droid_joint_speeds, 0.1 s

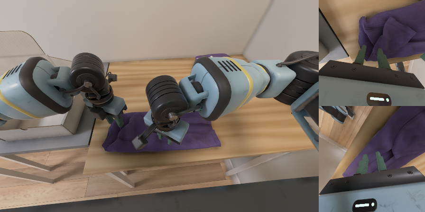R joints 117 21 -91 121 -95 93 -42, 372 -43 66, 4 -5 -100, 60 80 -1, 24. L joints 105 36 -76 113 -96 99 50, 448 130 71, -4 -3 -100, -44 -90 4, 33. Torso joints 365. Base. Head -5 52. Camera 204 -7 459, 61 -5 -79, -9 -100 0

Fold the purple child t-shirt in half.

[0.09, -0.49, -0.06, -0.35, 0.03, -0.01, -0.20, 0.77, 0.03, -0.03, 0.05, -0.29, 0.03, 0.02, 0.28, 0.68, -0.010, 0.000, 0.000, 0.00, 0.00, 0.00]
